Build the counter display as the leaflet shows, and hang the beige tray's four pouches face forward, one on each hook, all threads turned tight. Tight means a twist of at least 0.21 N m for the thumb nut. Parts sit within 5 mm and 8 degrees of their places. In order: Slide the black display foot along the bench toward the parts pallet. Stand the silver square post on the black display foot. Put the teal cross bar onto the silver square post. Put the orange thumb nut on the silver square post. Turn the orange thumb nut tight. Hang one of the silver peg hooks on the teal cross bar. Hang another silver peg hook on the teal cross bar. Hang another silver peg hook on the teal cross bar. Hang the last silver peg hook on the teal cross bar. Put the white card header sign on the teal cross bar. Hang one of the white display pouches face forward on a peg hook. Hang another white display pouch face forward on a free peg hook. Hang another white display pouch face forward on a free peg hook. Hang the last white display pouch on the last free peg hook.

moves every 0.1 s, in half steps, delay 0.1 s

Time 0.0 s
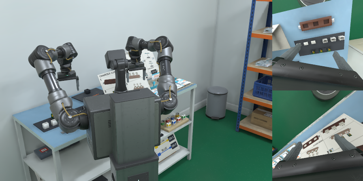C522 R497676720500600500406500465110e540604673 L388675673501600500406500466110e374601611

hold
R513506499
R534516496500498500500e534500496
R563526496e563504496
R589534492500496500500e586510495
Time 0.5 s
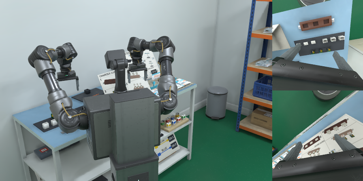C522 R503679720500600500407500465110e546605673 L388675673501600500406501466110e374601611

R602536489500494500500e597516494
R607534484500494500500e599516486
R608522480500494500500e597514475
R609514476500494500500e592512470
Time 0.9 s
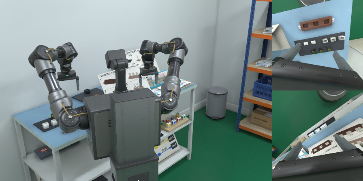C522 R525686717500600500408500461110e566608671 L389675673501600500406500466110e374601611

R608506474500494500500e586512464
R606502474e580512461
R590500478498496500500
R569500483
